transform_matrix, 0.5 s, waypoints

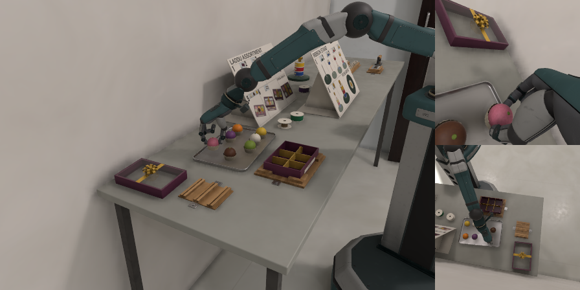R 593 -518 53, -3 -3 -100, 74 -67 0, 20, tips 15 22 124, 15 71 125, 6 43 69. Base. Camera 1255 293 548, -58 -69 -44, -76 65 -3
matrix: 0.672 0.740 -0.026 0.593 0.739 -0.673 -0.028 -0.518 -0.038 -0.001 -0.999 0.053; gripper: 0.020; thumb: 0.015 0.022 0.124; index: 0.015 0.071 0.125; middle: 0.006 0.043 0.069
base: 0.000 0.000 0.000

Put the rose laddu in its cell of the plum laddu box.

matrix: 0.672 0.740 -0.031 0.570 0.739 -0.673 -0.033 -0.439 -0.045 -0.001 -0.999 0.105; gripper: 0.006; thumb: 0.016 0.032 0.122; index: 0.016 0.061 0.123; middle: 0.006 0.043 0.064
base: 0.000 0.000 -0.001
